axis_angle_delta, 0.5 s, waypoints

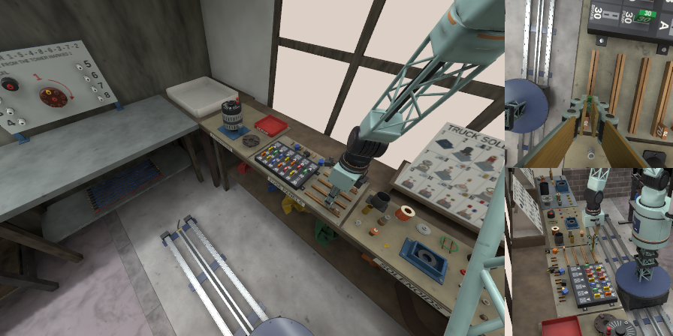R 562 318 38, 0 0 -100, 100 -1 0, 7. Base. Camera 35 266 711, 47 48 -74, 71 -70 0

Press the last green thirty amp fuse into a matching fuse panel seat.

position: 0.3 2.6 3.4; rotation: -0.01 0.00 -1.00 13.5; gripper: 0.0
base: 0.0 0.0 0.0
